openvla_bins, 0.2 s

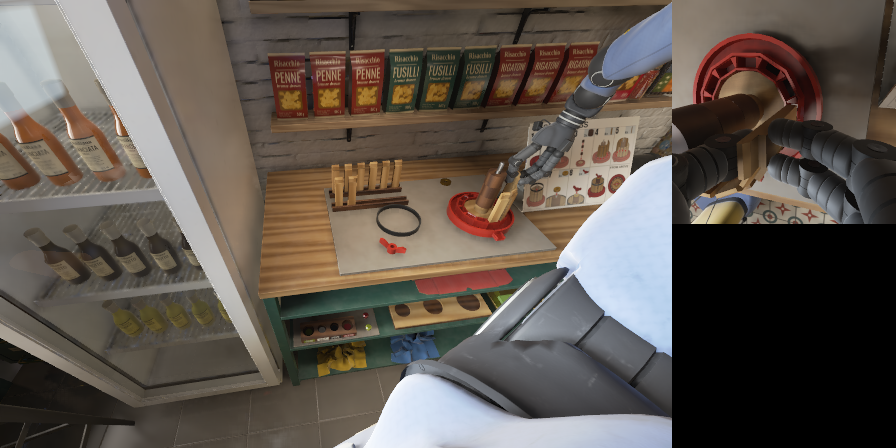R 577 -142 847, -27 72 64, 96 13 26, 7, tips 0 -32 177, 15 -3 169, -15 -2 169. Base. Camera 638, -1 -73 -68

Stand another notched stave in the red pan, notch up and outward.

127 135 135 128 128 130 0 128 128 128 128 128 128 128 128 128 128 128 128
